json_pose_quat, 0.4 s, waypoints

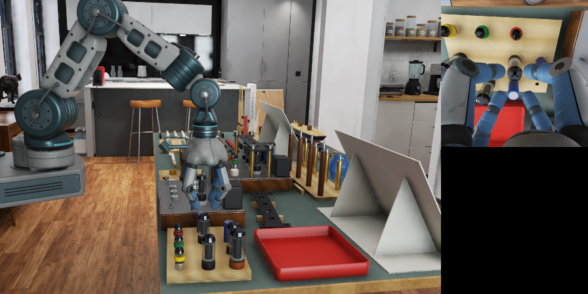R 370 -378 133, 0 0 -100, 93 37 0, 43, tips 0 -31 157, 31 0 157, 0 31 157, -31 0 157. Base. Camera -113 -1197 470, 53 82 -21, 84 -54 2
{"arm": {"position": [0.370, -0.378, 0.133], "rotation": [0.001, -0.560, -0.829, 0.001], "gripper": 0.043, "thumb": [0.000, -0.031, 0.157], "index": [0.031, 0.000, 0.157], "middle": [0.000, 0.031, 0.157], "ring": [-0.031, 0.000, 0.157]}, "base": [0.000, 0.000, 0.000]}

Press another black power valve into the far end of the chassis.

{"arm": {"position": [0.371, -0.378, 0.084], "rotation": [-0.003, -0.560, -0.829, 0.000]}}
